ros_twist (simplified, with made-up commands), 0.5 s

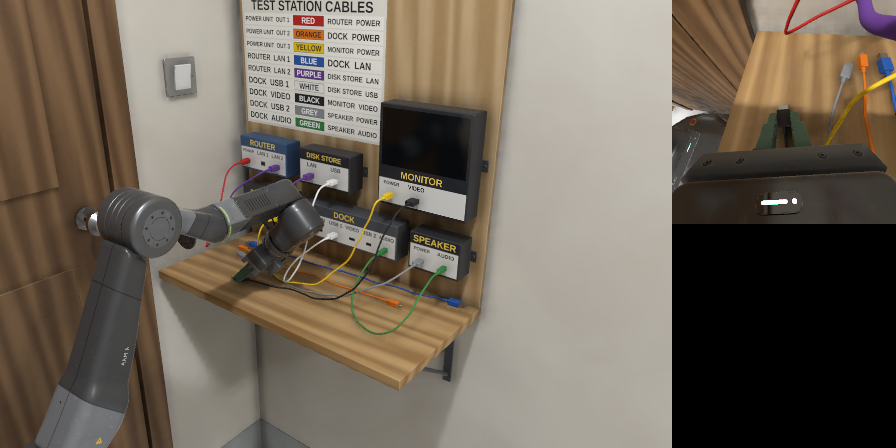R 599 144 818, -16 69 -70, 97 22 0, 19. Base. Camera -201 -777 1426, 72 58 -37, 63 -78 0

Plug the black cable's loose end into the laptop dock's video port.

twist: {linear: {x: -0.001, y: -0.011, z: 0.027}, angular: {x: 0.00, y: 0.00, z: -0.09}}
gripper: {position: 0.000}
cmd_vel: {linear: {x: 0.000, y: 0.000}, angular: {z: 0.000}}
